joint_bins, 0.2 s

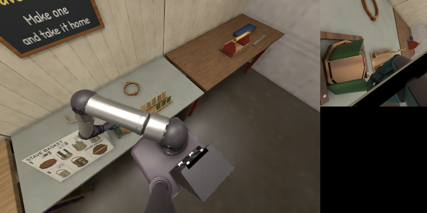R joints -35 81 14 74 127 -70 -55, 421 206 135, -36 -27 -89, 59 -81 0, 0, tips 15 46 124, 21 57 126, 4 54 126, -10 40 66, -22 39 59. Torso joints 967. Base. Camera -6 117 1034, 37 -29 -88, -61 -79 0

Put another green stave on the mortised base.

129 125 127 134 126 134 133 34 128 114 129 129 135 128 130 136 128 128 128 128 128 128 128 128 128 128 128
